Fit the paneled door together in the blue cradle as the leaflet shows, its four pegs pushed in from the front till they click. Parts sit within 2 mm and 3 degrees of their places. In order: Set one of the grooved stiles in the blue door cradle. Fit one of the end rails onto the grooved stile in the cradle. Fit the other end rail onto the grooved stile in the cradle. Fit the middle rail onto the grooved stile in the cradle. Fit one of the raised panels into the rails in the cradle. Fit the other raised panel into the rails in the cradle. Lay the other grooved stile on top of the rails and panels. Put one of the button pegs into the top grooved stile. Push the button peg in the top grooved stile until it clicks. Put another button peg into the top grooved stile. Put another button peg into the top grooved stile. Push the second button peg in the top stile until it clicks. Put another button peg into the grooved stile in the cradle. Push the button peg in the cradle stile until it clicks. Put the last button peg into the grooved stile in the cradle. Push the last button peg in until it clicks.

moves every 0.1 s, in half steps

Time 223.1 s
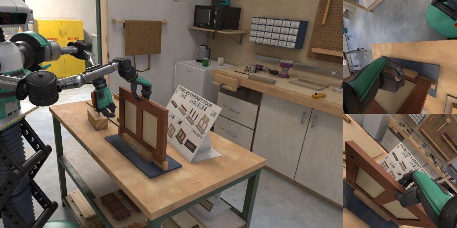C522 R472607555505600506567492574012t520539621i522569624m503565623r490540566l479539560e400572471 L438632569547577544493454588008t515464624i524441625m506442624r490457556l478458551e383568644

L551526426494484464500
L553514427496486463500
L554504429498488463500
L555494433498490463500e552522430
L556484435500490462500
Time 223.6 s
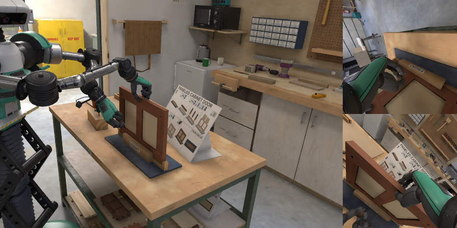C522 R472607555505600506567492574012t520539621i522569624m503565623r490540566l479539560e400572471 L452634549563561548469463588008t515464624i524441625m506442624r490457556l478458551e399576627

L559478436501490460500
L559472436501490460500
L557470436502492461500
L557466438504492461500
L558464440504492461500e525504418
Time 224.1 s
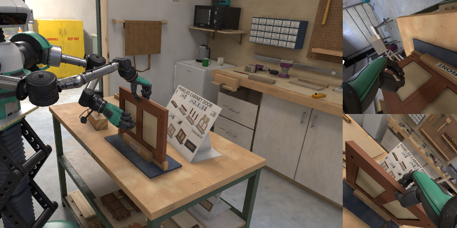C522 R472607555505600506567492574012t520539621i522569624m503565623r490540566l479539560e400572471 L465626533575538553452476585008t515464624i524441625m506442624r490457556l478458551e409581607

L560464440504494461500
L560464442504494461500
L560468446502492463500
L560470454501492466500
L556476471501494472500
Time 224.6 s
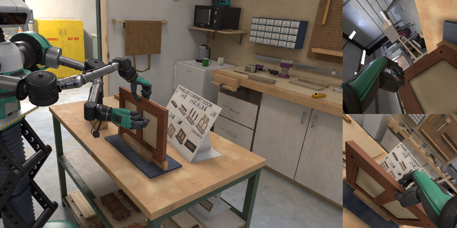C522 R472607555505600506567492574012t520539621i522569624m503565623r490540566l479539560e400572471 L481616518580511559441493581008t515464624i524441625m506442624r490457556l478458551e412583586

L549484488504496480500
L541490503502498489500
L529496511e503492497
L516498509
hold
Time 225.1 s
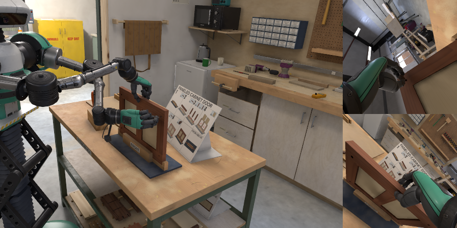C522 R472607555505600506567492574012t520539621i522569624m503565623r490540566l479539560e400572471 L491612516579500561439500579008t515464624i524441625m506442624r490457556l478458551e412582581

hold
L501500502
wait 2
L501500504
L504498505497498503500
L504496507
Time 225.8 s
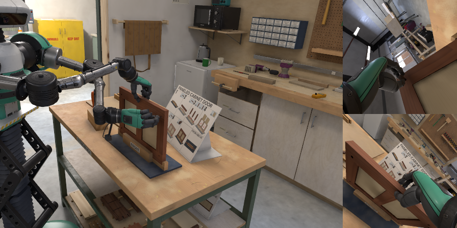C522 R472607555505600506567492574012t520539621i522569624m503565623r490540566l479539560e400572471 L492612517579502562438500579008t515464624i524441625m506442624r490457556l478458551e412582581

L506496506497498503500
L506498506497498503500
L506500506499498503500
L506500504
L506500504
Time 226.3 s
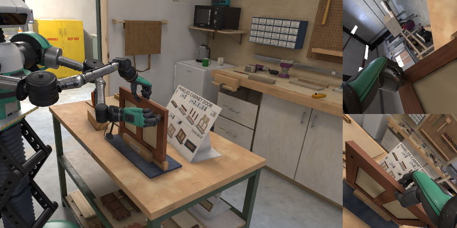C522 R472607555505600506567492574012t520539621i522569624m503565623r490540566l479539560e400572471 L493612518578504563437500578008t515464624i524441625m506442624r490457556l478458551e412582582

L508500506
L509500508
L509500508
L509500508t500495498i499504499m501501500
L510500509t500494498
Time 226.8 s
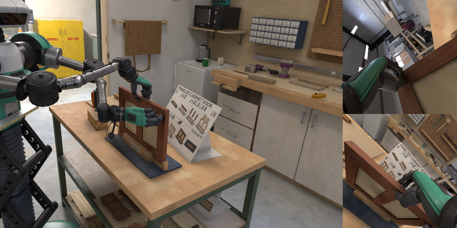C522 R472607555505600506567492574013t520540621i523569624m503566623r490540566l479539560e400572471 L495612519578504562437500578008t515465624i524441625m506442624r490457556l478458551e412582583

L510500509t500493498
L509500508t501492498i499505499m500502500
Lm500503499
hold
R500498500500500500500 L500500500
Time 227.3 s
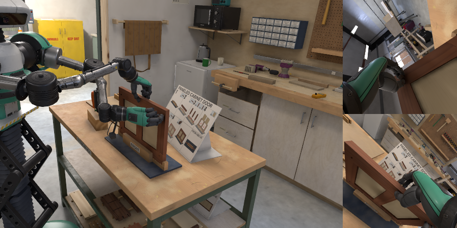C522 R472607555505600506567492574013t520540621i523569624m503566623r490540566l479539560e400572471 L496612520578504562438500578008t515464624i524441625m507442625r490457556l478458551e412582583

Li498505498
hold
L501500502
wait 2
Lt501494498i500503499m500502499
Lt500499500i500501500m500501500
Lt500501500i500499500m500499500
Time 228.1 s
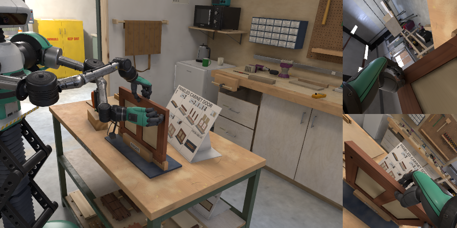C522 R472607556505600506567492574013t520540621i523569624m503566623r490540566l479539560e400572471 L496612520578504563437500578009t514465624i524440625m506442625r490457556l478458551e412582583

Lt500502500i499498500m500498500
Lt500502500i499498500m500497500
Lt500503500i500497500m500497500
Lt500508500i500493500m500492500r500501502l500501501
Lt501510500i501491500m500491500r500502505l500500503
Lt501509500i501492500m500494500r500501504l500501504
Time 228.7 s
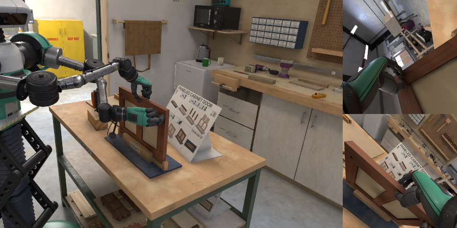C522 R472607556505600506567492574013t520540621i523569624m503566623r490540566l479539560e400572471 L496612520578504563437500578024t514472624i523433625m506434625r490458558l478459552e412582583

Lt501506500i501494500m500498501r500503504
Lt500501500i501496500m500499501r500501505l501502505
Lt500496500i500499500r500501505
L497498499t501486497i499507499m500504498r500499502l501501502
L487498492t502475493i498513498m499510497r500499498l500500498
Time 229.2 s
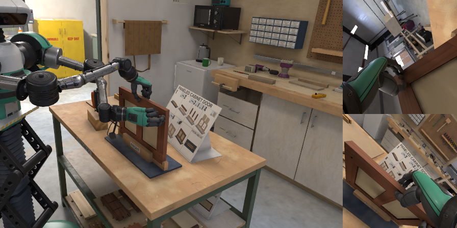C522 R472607555505600506567492574013t520540621i523569624m503566623r490540566l479539560e400572471 L496612520578504563437500578030t515475624i524428625m506432625r490460565l479461558e412582583

L479500482t503471489i498516496m499513495r500500497l501500497
L481500475t499510503i501498501m500496502r500501500l501500500
L492500469t499516504m501492503r500500502l500500502
L504500463t499517503i501493502m501491503r500500502l500500503
L517500475t500508501i500498501m500497501r500500502
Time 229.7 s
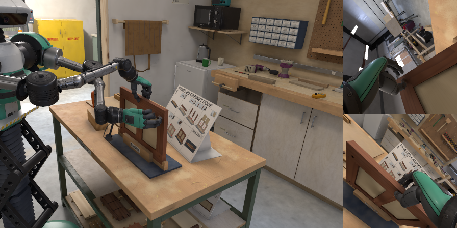C522 R472607555505600506567492574012t520540621i522569624m503566623r490540566l479539560e400572471 L493612514578504563437500578028t515475624i524432625m506432625r490460565l479461558e412583578

L518500492t499500500
L515498506t500497500m500501500
L515498512t500496500
L517498513t501496500
L518498517t501495500
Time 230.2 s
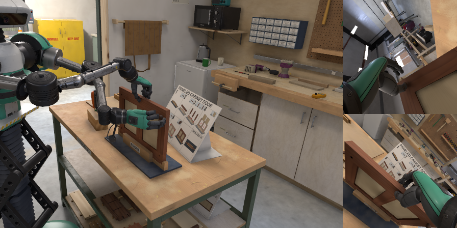C522 R473607556506600506567492574013t520541621i522570624m503567623r490540566l479539560e400572472 L497612514578504563437500578031t514478625i524432626m506432626r490460566l479461559e411583576

L521498518t501494500
L522498520t501493499
L522498520
Lt502492499
Lt502491499
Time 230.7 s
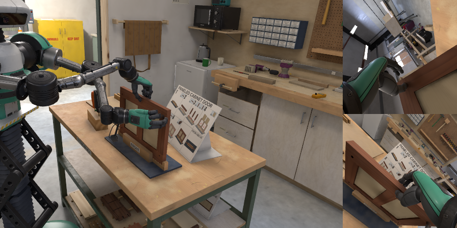C522 R473607556506600506567491574012t519544620i522573625m503570624r490540566l479539560e400572472 L499612515578504563437500578031t514478625i524432626m506432626r490460566l479461559e412583576

hold
Lt503490499
hold
L515498514t503493499i500497500m500497500
L507498508
L496498499
L484500489
L470500479t503494499e501496496
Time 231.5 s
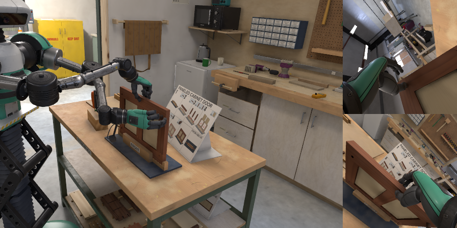C522 R473607556506600506567492574012t520543620i522572625m503569624r490540566l479539560e400572471 L496612513577504563437500578028t516472624i524429626m506429626r490460566l479461559e411583576

L455500479501502504500t501499500
L446500489501502508500t499505501
L440506510501502516500t498506501
L434510529504502524500
L427514548506504532500t499503500e503490566
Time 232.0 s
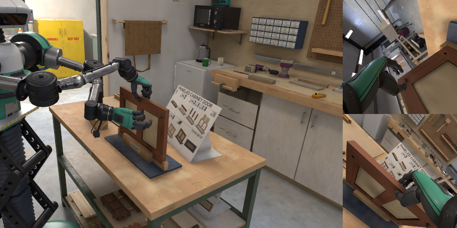C522 R472607555505600506567492574012t520543620i522572625m503568624r490540566l479539560e400573471 L482614514578512561439492579032t516476625i524429626m506429626r490460566l479461559e412583583

L424518557508504535500e500488574
L426520563510502537500e495490573
L427522565510502537500e491494568
L429520566510502537500e488492570
L431516570510502537500e485490566
